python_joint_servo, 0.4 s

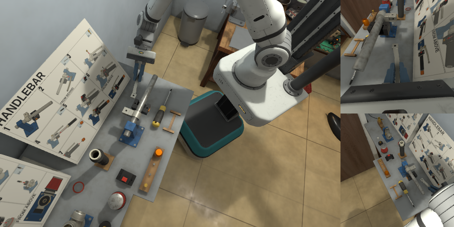R joints 48 44 114 -112 -57 -153, 501 -226 62, 52 58 -63, 74 -67 0, 11. Torso joints 497. Camera 685 174 745, -30 -26 -92, -85 52 13
arm.servo_j([0.830, 0.762, 1.987, -1.949, -0.988, -2.669])
arm.gripper.move(0.011)
torso.move(0.497)

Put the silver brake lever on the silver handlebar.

arm.servo_j([0.761, 0.631, 1.963, -1.980, -1.025, -2.487])
arm.gripper.move(0.000)
